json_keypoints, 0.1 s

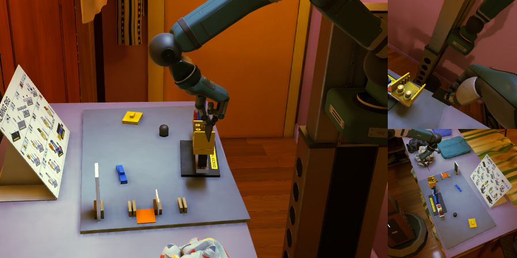R 92 -447 260, -15 2 -99, 8 100 0, 0, tips 16 39 124, 17 51 125, 7 45 63. Base. Camera 1326 -639 885, -88 11 -46, 10 99 4
{"arm": {"points": [110.1, -448.6, 378.2, 90.8, -456.8, 259.6, 92.4, -436.8, 259.6], "thumb": [15.7, 38.5, 124.2], "index": [16.6, 51.5, 125.1], "middle": [6.5, 45.1, 62.7]}, "base": [0.0, 0.0, 0.000]}

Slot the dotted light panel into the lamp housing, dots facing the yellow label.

{"arm": {"points": [81.3, -455.6, 376.0, 62.9, -457.7, 257.0, 65.3, -437.8, 258.0], "thumb": [18.1, 50.5, 120.2], "index": [17.9, 43.2, 122.0], "middle": [6.5, 45.0, 62.5]}, "base": [0.1, 0.0, 0.000]}
